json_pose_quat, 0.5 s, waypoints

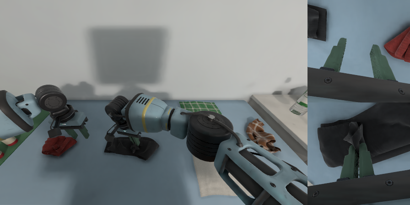R 490 82 842, -11 -24 -96, 37 89 -27, 4. L 488 320 899, 0 -5 -100, 0 100 -5, 42. Base. Head 0 40. Camera 192 0 1337, 77 0 -64, 0 -100 0
{"right": {"position": [0.490, 0.082, 0.842], "rotation": [0.029, -0.195, -0.971, 0.132], "gripper": 0.004}, "left": {"position": [0.488, 0.320, 0.899], "rotation": [0.001, 0.001, -1.000, 0.025], "gripper": 0.042}, "base": [0.000, 0.000, 0.000], "head": [0.001, 0.698]}

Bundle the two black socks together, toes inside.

{"right": {"position": [0.492, 0.086, 0.831], "rotation": [0.025, -0.186, -0.972, 0.138], "gripper": 0.003}}
